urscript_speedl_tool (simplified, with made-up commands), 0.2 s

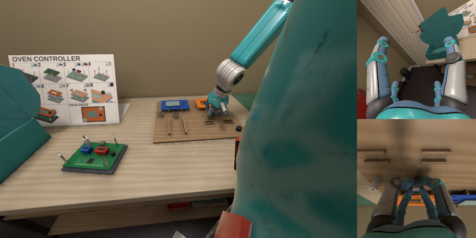R 162 309 480, -3 93 36, -76 -25 59, 14, tips 0 -14 123, 14 0 123, 0 14 123, -15 0 123. L -453 -26 -266, -60 7 80, 78 -17 60, 126, tips 0 73 123, 73 0 123, 0 -73 123, -73 0 123. Base. Head -55 36. Camera 342, 0 59 81, 100 0 0

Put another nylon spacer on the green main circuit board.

right: speedl(in_tool([0.000, 0.000, 0.000, 0.00, 0.00, 0.00]), a=5)
right: rq_move(255)
right: set_thumb([0.000, 0.009, 0.000])
right: set_index([-0.010, 0.000, 0.000])
right: set_middle([0.000, -0.012, 0.000])
right: set_ring([0.011, 0.000, 0.000])
left: speedl(in_tool([0.000, 0.000, 0.000, 0.00, 0.00, 0.00]), a=5)
left: rq_move(0)
left: set_thumb([0.000, 0.000, 0.000])
left: set_index([0.000, 0.000, 0.000])
left: set_middle([0.000, 0.000, 0.000])
left: set_ring([0.000, 0.000, 0.000])
set_base([0.000, 0.000, 0.00])
set_head([0.00, 0.00])
